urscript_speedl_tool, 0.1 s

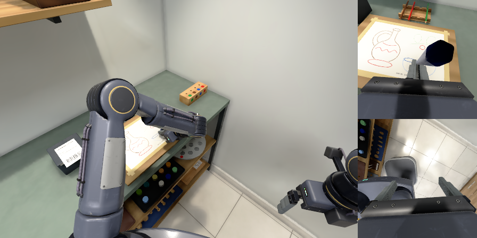R 320 462 127, 0 100 0, 98 0 -20, 110. L -78 587 503, -64 63 44, 57 0 83, 6. Base. Camera 627, 0 71 71, 100 0 0

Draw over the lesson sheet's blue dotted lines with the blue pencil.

speedl(in_tool([0.000, 0.000, 0.000, 0.00, 0.00, 0.00]), a=5) # right
rq_move(0) # right
speedl(in_tool([-0.013, -0.007, -0.017, 0.00, 0.00, 0.00]), a=5) # left
rq_move(255) # left
set_base([0.000, 0.000, 0.00])
